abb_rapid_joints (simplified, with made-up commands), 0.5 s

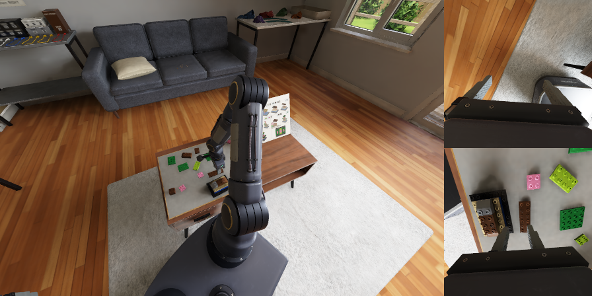R joints 31 33 -2 118 -42 24 -62, 343 -379 510, 0 0 -100, 92 -40 0, 38. L joints 27 29 -5 97 -21 46 -17, 421 437 597, 0 0 -100, 0 -100 0, 110. Torso joints 227. Base. Head -49 50. Camera 23 -57 1244, 42 -48 -77, -75 -66 0
T_ROB_R: MoveAbsJ [31.2,32.9,-2.3,117.6,-41.6,23.9,-62.1], v10, fine, tool0;
T_ROB_R: g_MoveTo 38.3;
T_ROB_L: MoveAbsJ [26.8,29.0,-4.6,96.8,-21.0,45.9,-17.0], v10, fine, tool0;
T_ROB_L: g_MoveTo 110.0;
Set_torso [226.7];
Set_base [0.0,0.0,0.0];
Set_head [-48.5,50.3];

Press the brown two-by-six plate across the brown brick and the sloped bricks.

T_ROB_R: MoveAbsJ [30.2,39.9,-4.1,112.6,-42.1,21.5,-59.5], v80, fine, tool0;
T_ROB_R: g_MoveTo 37.8;
T_ROB_L: MoveAbsJ [26.8,28.9,-4.6,96.9,-21.0,45.8,-17.0], v10, fine, tool0;
Set_base [0.0,0.2,0.0];
